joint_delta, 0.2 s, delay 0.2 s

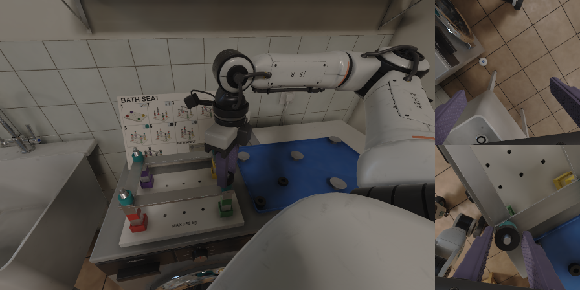R joints 134 73 -120 130 -73 92 38, 327 -299 187, 0 0 -100, 27 -96 0, 44. L joints 118 52 -90 107 -67 105 -93, 400 239 286, 0 0 -100, -48 88 0, 128. Torso joints 387. Base. Head -46 37. Camera 131 -63 520, 56 -57 -60, -72 -70 0

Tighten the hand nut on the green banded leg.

R463504541499496513021500 L499501500501499499500500 B500500500
